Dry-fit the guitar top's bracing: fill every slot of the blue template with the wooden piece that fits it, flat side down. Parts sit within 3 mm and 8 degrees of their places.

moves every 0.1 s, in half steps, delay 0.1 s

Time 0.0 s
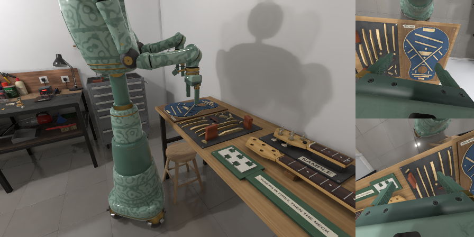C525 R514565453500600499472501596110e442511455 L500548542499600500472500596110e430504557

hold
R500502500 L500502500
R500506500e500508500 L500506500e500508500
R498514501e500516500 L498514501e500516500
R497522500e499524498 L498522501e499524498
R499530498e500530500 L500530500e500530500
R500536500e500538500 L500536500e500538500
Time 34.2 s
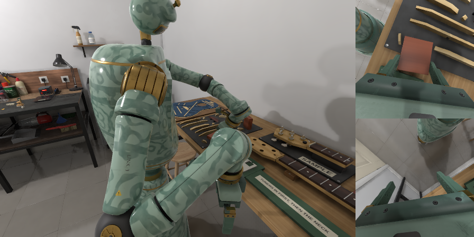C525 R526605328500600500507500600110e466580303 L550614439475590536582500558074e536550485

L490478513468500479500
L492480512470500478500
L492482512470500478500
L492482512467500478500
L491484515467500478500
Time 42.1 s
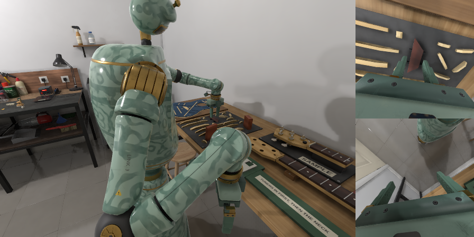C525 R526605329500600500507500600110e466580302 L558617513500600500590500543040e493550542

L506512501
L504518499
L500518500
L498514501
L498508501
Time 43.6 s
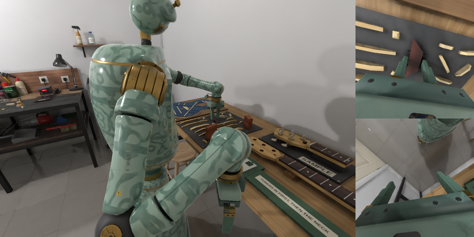C525 R526605329500600500507500600110e466580302 L559621514500600500590500543029e494552540

hold
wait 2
L497480502
L492462509
L478452527
L459458548
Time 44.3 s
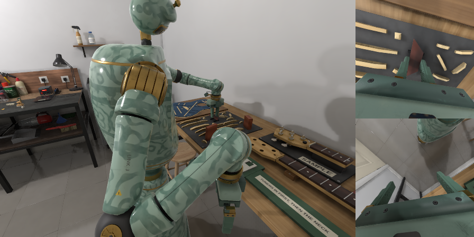C525 R526605329500600500507500600110e466580302 L558617515500600500590500543029e493550542

L444470565
L435486572
L433496576
L433498576
L431498578
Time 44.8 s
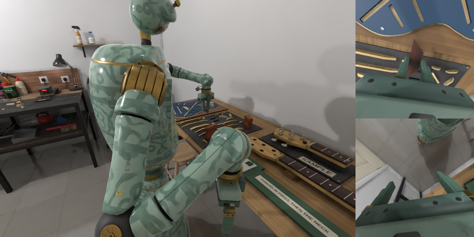C525 R526605329500600500507500600110e466580302 L543611533500600500590500543029e477539550

L433500576
L433500576
L433500576
L433500576
L433502576
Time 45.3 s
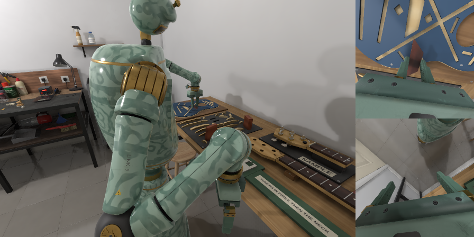C525 R526605329500600500507500600110e466580302 L525611553500600500590500543029e462525553

L438506573
L446512564
L457522549
L471530534
L485526517500500500500
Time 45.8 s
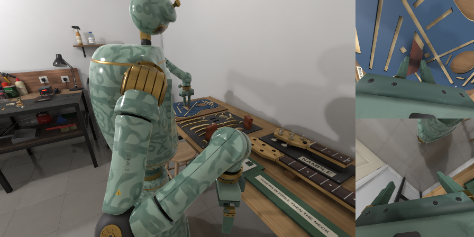C525 R526605329500600500507500600110e466580302 L512615569500600500590500543029e456517552

L494518505
L500508500
L500504500
hold
hold
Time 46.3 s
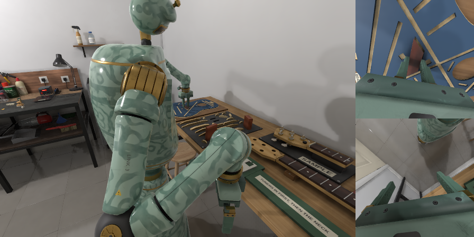C525 R526605329500600500507500600110e466580302 L510618570500600500590500543029e457519552

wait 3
L501498502
L504498505
L504502505
L501504502
L500506500
L500506500
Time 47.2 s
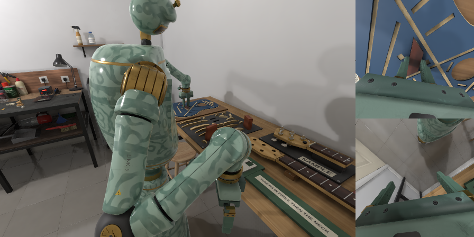C525 R526605329500600500507500600110e466580302 L511619571500600500590500543029e457519553

L500506500
L499506498
hold
hold
hold
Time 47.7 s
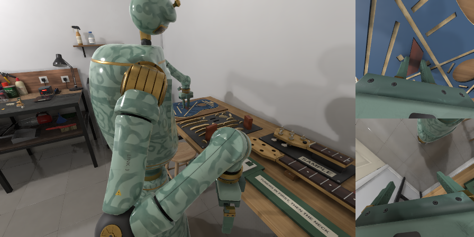C525 R526605329500600500507500600110e466580302 L511620571500600500590500543029e458520553

hold
hold
L498500501500500500510
L498500501500500500506
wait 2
L503490498500498500483
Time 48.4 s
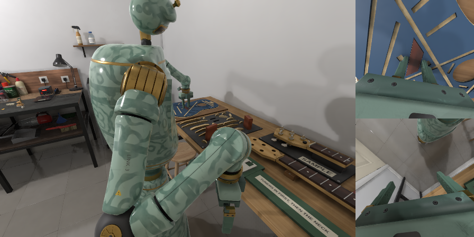C525 R526605329500600500507500600110e466580302 L511620571500600500590500543035e457520553

L508472494
L523458484500492500500
L543456468500486500500
L565466453498478501500
L582480442498472501500
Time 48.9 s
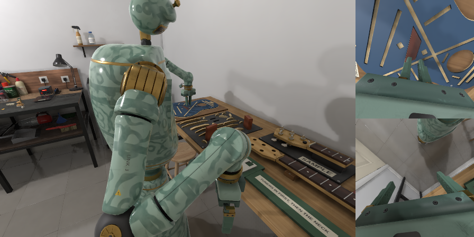C525 R526605328500600500507500600110e466580302 L517612566500600500587500550018e457518552

L588492437500470500500
L590498436500470500500
L590500436502468499500
L590500436500468500500e568556486
L590500436500468500500
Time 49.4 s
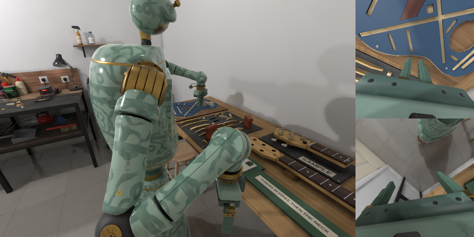C525 R526605329500600500507500600110e466580302 L540611550500600500570500572018e469533552

L591498435500468500500
L588500435502470499500
L590500436502470499500
L585502440502470499500
L578506443500472500500
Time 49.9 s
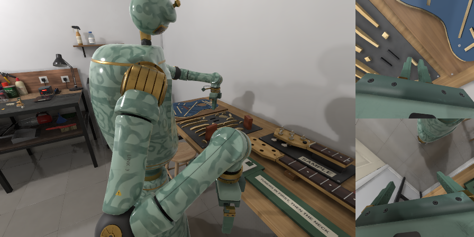C525 R526605329500600500507500600110e466580302 L564611533499600500547500588018e491545544

L562512453500478500500
L547520465500484497500
L528522480500490497500
L514520492
L506512498500498500500
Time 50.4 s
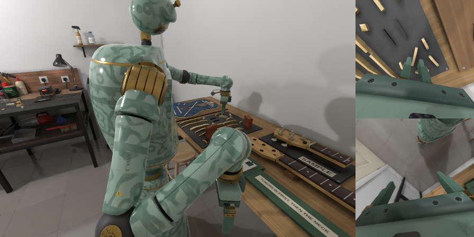C525 R526605329500600500507500600110e466580302 L576615524500600500533500594018e505550535

L500506500
hold
hold
hold
hold
L499506498
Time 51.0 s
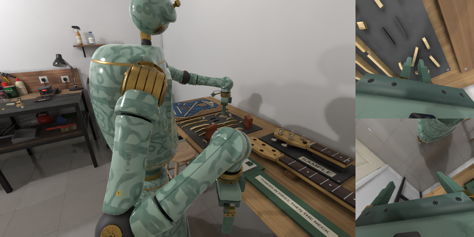C525 R526605329500600500507500600110e466580302 L577617524500600500532500595018e506551534

L499516498
L499524498
L499524498
L497518500
L498508501
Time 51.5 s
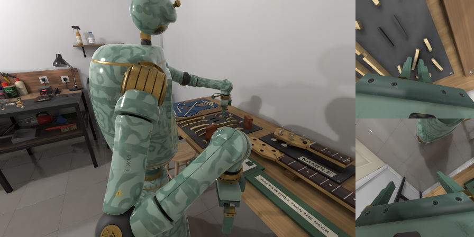C525 R526605329500600500507500600110e466580302 L577622523499600500532500595018e506553533

L500502500
L500500500
hold
L500500500500500500482
hold
L500498500
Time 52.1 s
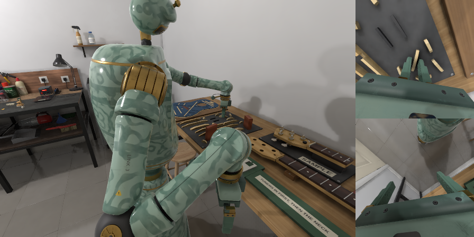C525 R526605329500600500507500600110e466580302 L577622524499600500532500595017e506554532

hold
hold
hold
L498480501
L492460503
L476446514
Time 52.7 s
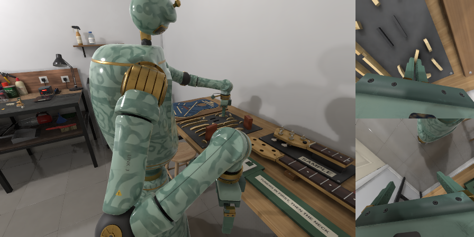C525 R526605329500600500507500600110e466580302 L576620524500600500533500595006e506553533

L454444526500502500500
L437458540
L427476546498502501500
L421490548498502501500
L419496549498504501500
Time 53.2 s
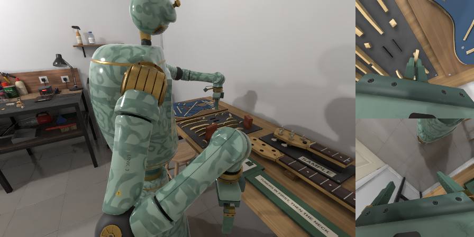C525 R526605329500600500507500600110e466580302 L563609532500600500534500594006e494546543

L419500549
L421500548500502500500
L421500548500502500500
L422502550500504500500
L423508548
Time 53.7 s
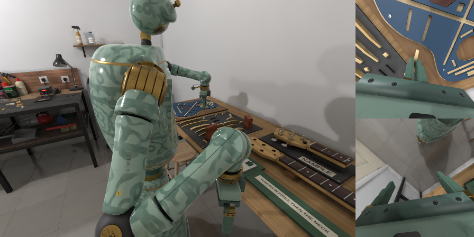C525 R526605329500600500507500600110e466580302 L542609545501600500536499593006e474536551

L430514543500502503500
L445524534
L463528522500502500500
L479526512
L491518505
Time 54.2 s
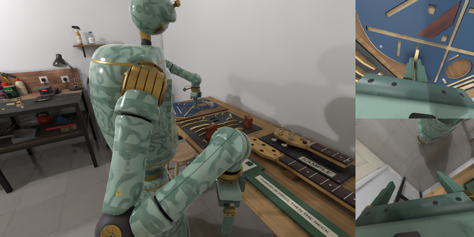C525 R526605329500600500507500600110e466580302 L528615554500600500538500592006e464527553

L498510501
hold
L500500500
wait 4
L499506498
L499512498
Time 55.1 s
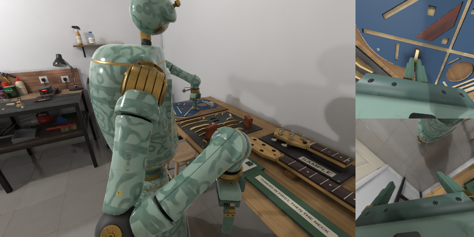C525 R526605329500600500507500600110e466580302 L527617555500600500538500592006e464527553

L499514498
L500512500
L500508500
L500506500
hold
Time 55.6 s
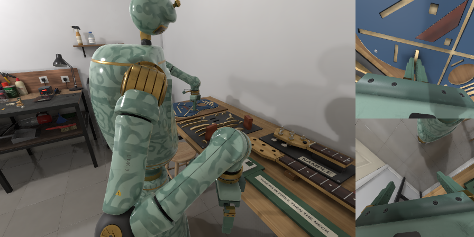C525 R526605329500600500507500600110e466580302 L527620554500600500538500592006e464529553

hold
L500500500500500500510
L500500500500500500507
hold
hold
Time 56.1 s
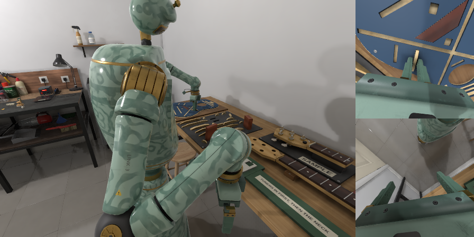C525 R526605329500600500507500600110e466580302 L527620554500600500538500592013e465529553

L499496498
L500480500
L503462498500498500500
L528456483500490500500
L552462466500484500500
L571478451500478500500
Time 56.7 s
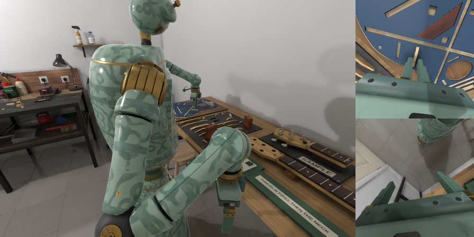C525 R526605329500600500507500600110e466580302 L529614553500600501536499593013e464528553

L578490448500474500505
L580496446500474500500
L580498446500474500500e573542480
L580498446500474500500
L582498445500472500500
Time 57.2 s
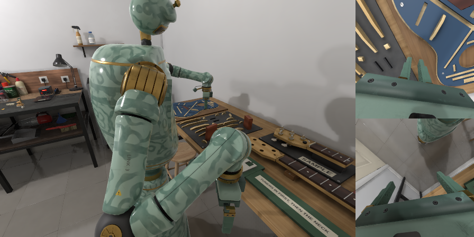C525 R526605329500600500507500600110e466580302 L549611540500600500514500599018e479540549

L580500446500472500500
L580500446502474499500
L580498446502474499500
L579500445500474497500
L576504447500474497500
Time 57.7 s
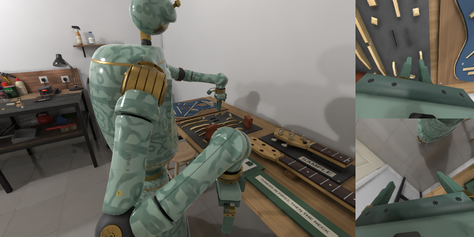C525 R526605329500600500507500600110e466580302 L570611526499600500490500599018e500547539

L569510452500476500500
L555516464500482500500
L540522473500488497500
L520522487500494497500
L506516495
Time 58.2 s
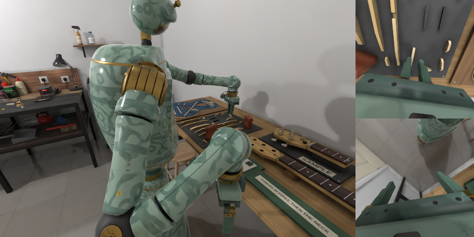C525 R526605328500600500507500600110e466580302 L586614515500600500471500596018e516550526

L500508500
L500504500
hold
hold
hold
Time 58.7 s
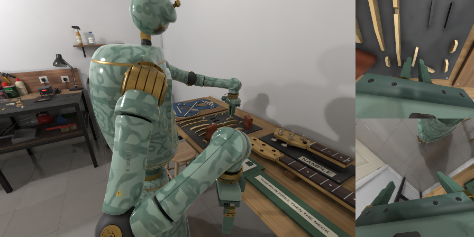C525 R526605329500600500507500600110e466580302 L587617514500600500471500596018e516552525

L500508500
L500516500
L500522500
L498524501
L500518500
L500510500
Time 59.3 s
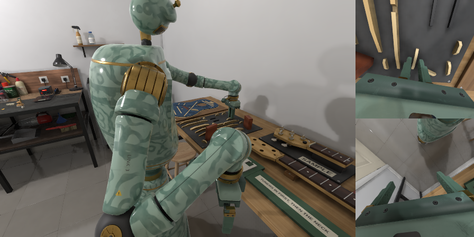C525 R526605329500600500507500600110e466580302 L587621514500600500471500596018e517553523

hold
hold
L500498500500500500482
hold
hold
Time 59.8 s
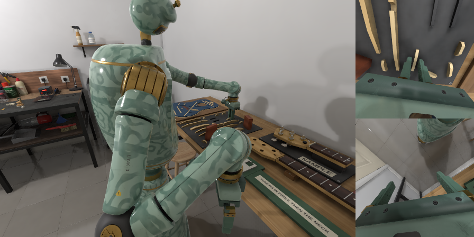C525 R526605329500600500507500600110e466580302 L587622514500600500471500596011e517554523

hold
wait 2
L498480501
L494460505500498500500
L479446522500492500500
L462444538500486500500
